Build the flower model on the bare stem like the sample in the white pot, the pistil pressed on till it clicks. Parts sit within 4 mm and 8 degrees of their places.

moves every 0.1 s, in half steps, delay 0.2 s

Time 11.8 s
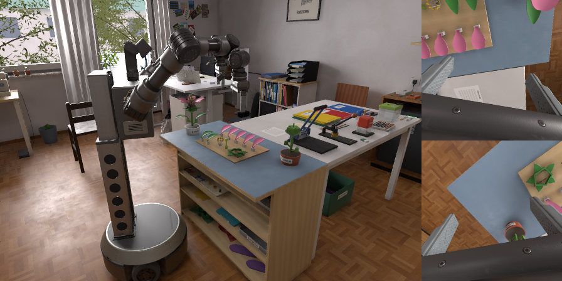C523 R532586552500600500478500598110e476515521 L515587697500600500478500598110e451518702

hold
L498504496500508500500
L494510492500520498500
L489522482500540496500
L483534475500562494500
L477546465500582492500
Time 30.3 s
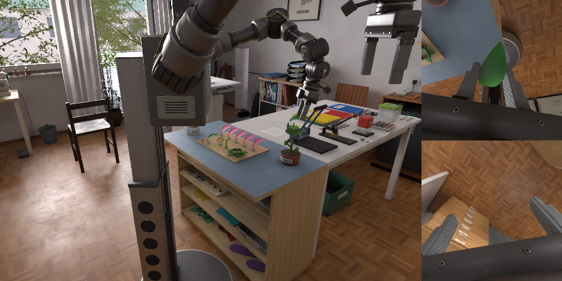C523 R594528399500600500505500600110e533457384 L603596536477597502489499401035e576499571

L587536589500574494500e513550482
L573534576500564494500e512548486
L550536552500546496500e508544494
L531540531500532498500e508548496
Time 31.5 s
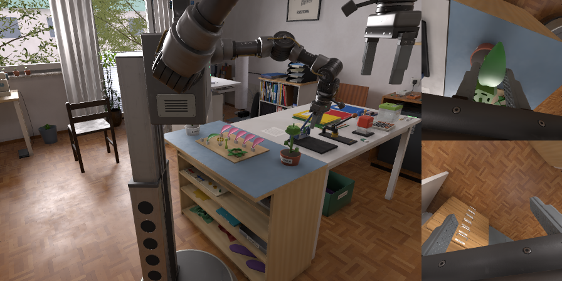C523 R594528399500600500505500600110e533457383 L626614561487598514425500434035e580519566

L498532504498498498500
L498558506
L496572510498498498500e498564508
L489576518e496562512
L483566525e493550524
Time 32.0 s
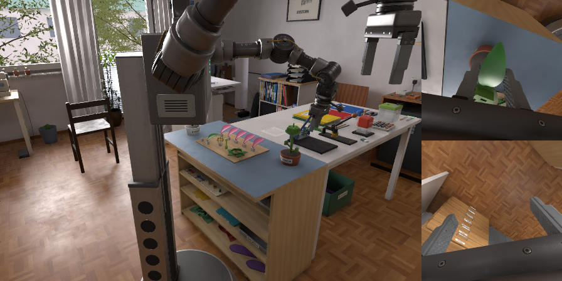C523 R594528399500600500505500600110e533457383 L626621561488598513425500433035e580527567

L481548525e491534530
L479536523
L486524514
L494520504
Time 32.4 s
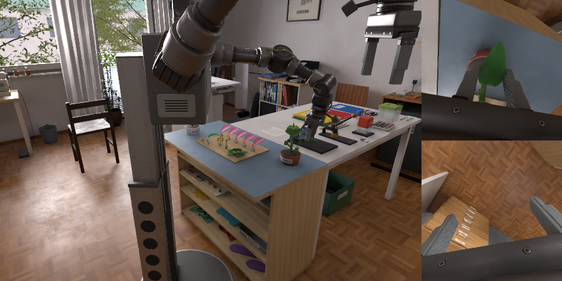C523 R595528399500600500505500600110e533457383 L623634566488598513426500433035e579535572

L500518500
L500520498
L500522500
L500522500
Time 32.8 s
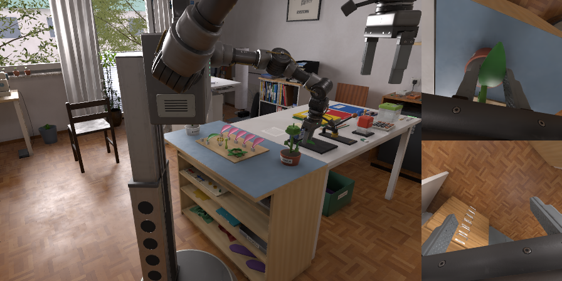C523 R594528399500600500505500600110e533457383 L622638567488598513426500433035e579538572

L500514500
hold
hold
L500500500
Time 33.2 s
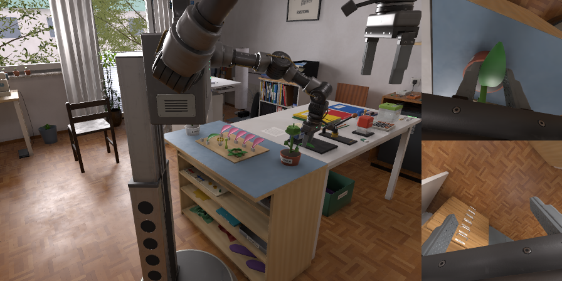C523 R594528399500600500505500600110e533457383 L622642567488598513426500433035e578540570

hold
L500500500500500500519
hold
hold
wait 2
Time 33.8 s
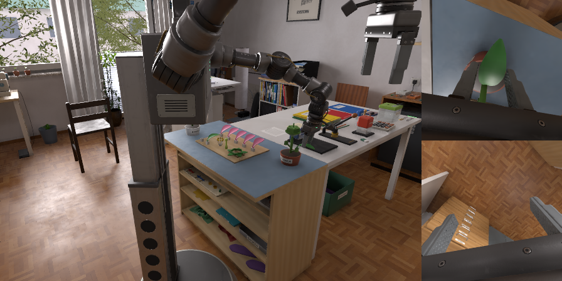C523 R594528399500600500505500600110e533457383 L622642567488598513426500433054e578541570

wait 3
L502484500
L504464496
L508436492
L508416490500500500503
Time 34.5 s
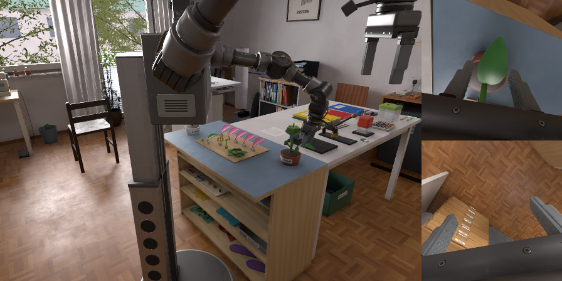C523 R595528399500600500505500600110e533457383 L622639567488598513426500433054e579538571

L508400490500498500500
L502400494500496500500
L492414504500494500500
L479436515500490502500
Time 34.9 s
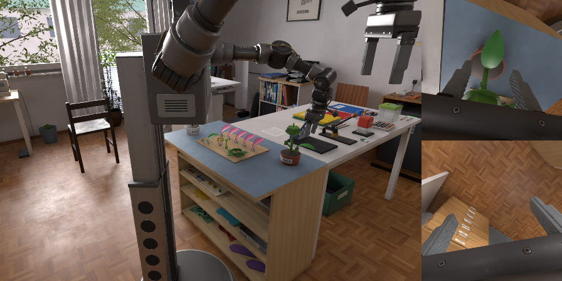C523 R594528399500600500505500600110e533457383 L624620565489599513427500432057e579525574

L461460529500486502500
L447482540500482502500e476466569
L426496557500474502500
L406498569500468502500
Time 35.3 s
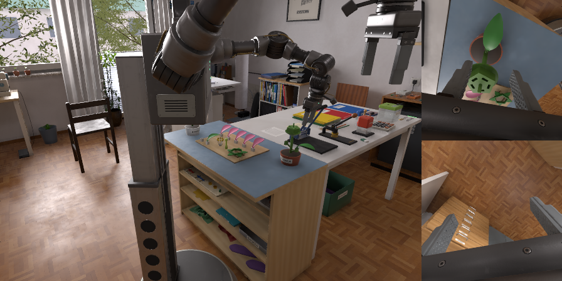C523 R595528399500600500505500600110e533457383 L617611570487598512433500426057e576517585

L395500578500464502500
L391504582502464502500
L389510584502462504500
L391516580500462504500
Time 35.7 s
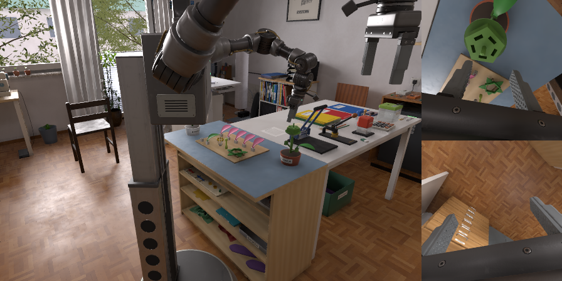C523 R594528399500600500505500600110e533457383 L597611585484598509452500412057e564515609

L391522580500462504500e409514597
L391528580500464502500e405518585
L395532578500464502500e401520580
L393536578500464502500e394528572
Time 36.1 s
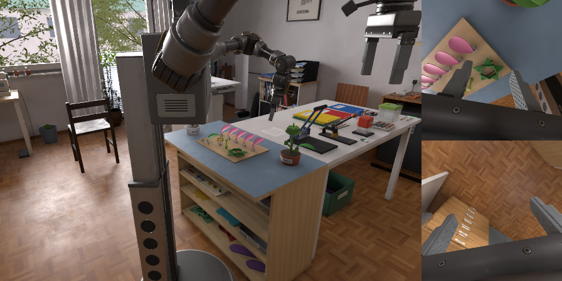C523 R595528399500600500505500600110e533457383 L575615601480598505477500403057e546518629

L393538578500462504500
L395540578500464504500
L397540578500464502500
L395538578500464502500
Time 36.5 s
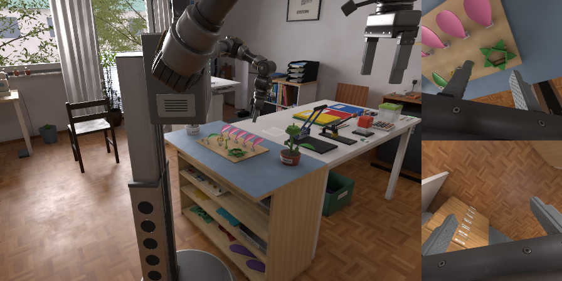C523 R594528399500600500505500600110e533457383 L554623616478598499502500400057e524524642

L395538578500464502500
L395538578500464502500
L397540576500464502500
L397538576500464502500
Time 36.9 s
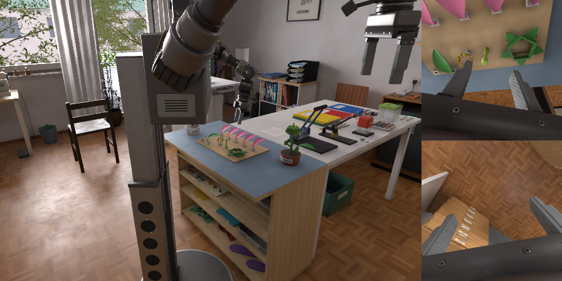C523 R594528399500600500505500600110e533457383 L530632634478597492530500405057e501528649

L400536574500466502500
L404536571500468502500e442490504
L420540561500472502500e474488501
L440540546500478502500e498490500
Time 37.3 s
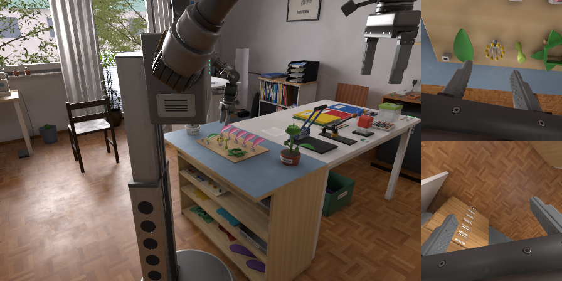C523 R594528399500600500505500600110e533457383 L510640649479597487552500415057e485528650

L467540527500488500500e518498501
L484538513
L496526502502498500500
hold
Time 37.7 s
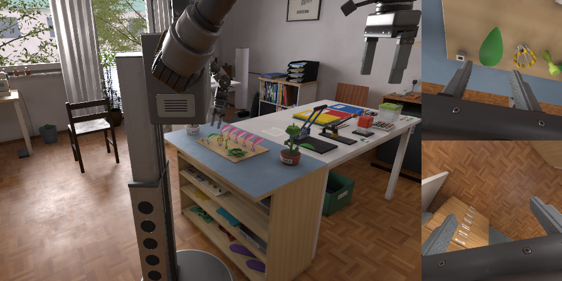C523 R594528399500600500505500600110e533457383 L504647654479597485558500419057e487527650

hold
hold
hold
L496512498
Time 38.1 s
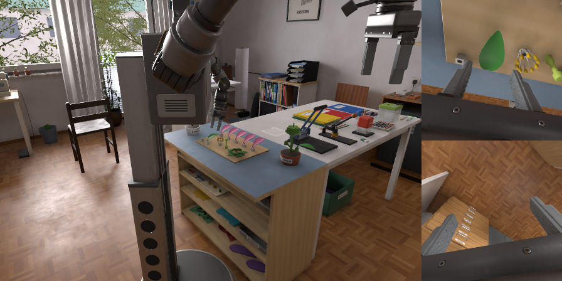C523 R594528399500600500505500600110e533457383 L504648654479597485559500419057e488528650

L492528498498502500500
L492542496
L496546498
L496542498
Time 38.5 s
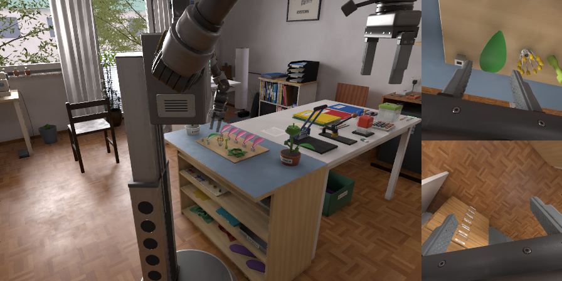C523 R594528399500600500505500600110e533457383 L502653653479597485558500419057e492530650

L498534500
L500520500
hold
hold
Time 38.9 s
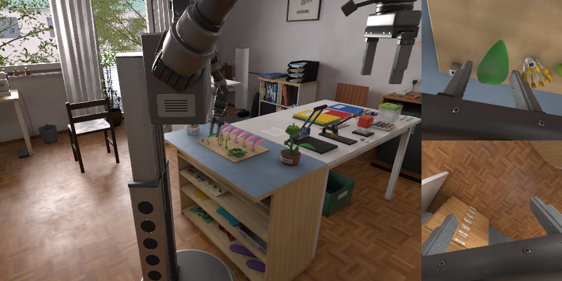C523 R595528399500600500505500600110e533457383 L502660653479597485558500419057e498534649

hold
L500498498500500500476
hold
L500500500
hold
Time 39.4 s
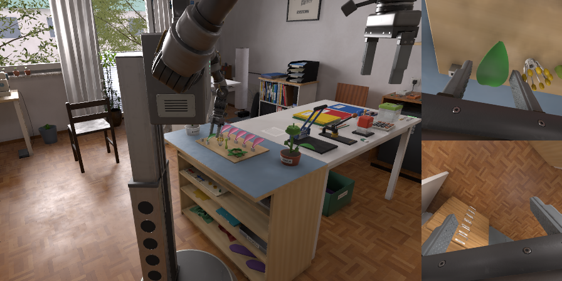C523 R594528399500600500505500600110e533457383 L502660653479597485558500419054e498534649

hold
hold
hold
hold
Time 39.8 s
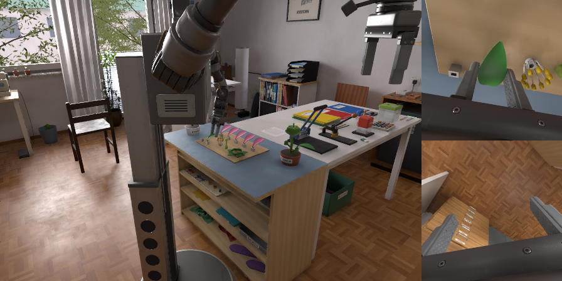C523 R594528399500600500505500600110e533457383 L502660653479597485558500419037e498534649

L500500500500500500495
hold
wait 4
L500486500
L500470500
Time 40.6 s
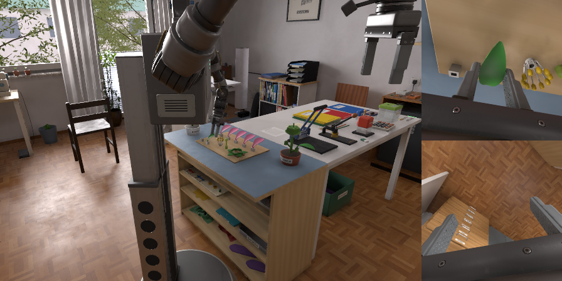C523 R594528399500600500505500600110e533457383 L502660653479597485558500419035e498534649

L500446500
L500430500
Re500500500 L502428500500496500500e448462504
L508440496500492500500
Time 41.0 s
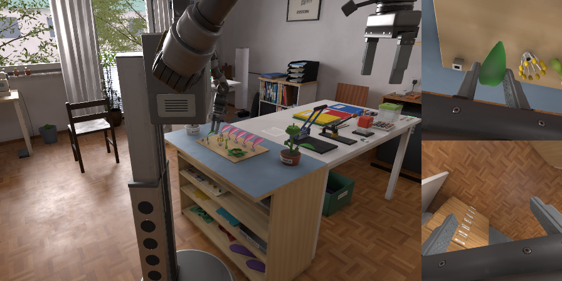C523 R595528399500600500505500600110e533457383 L502650653479597485558500419035e489528650

L523456485500484500500
L545468474500474500500
L569468460500462500500
L588462447502452500500
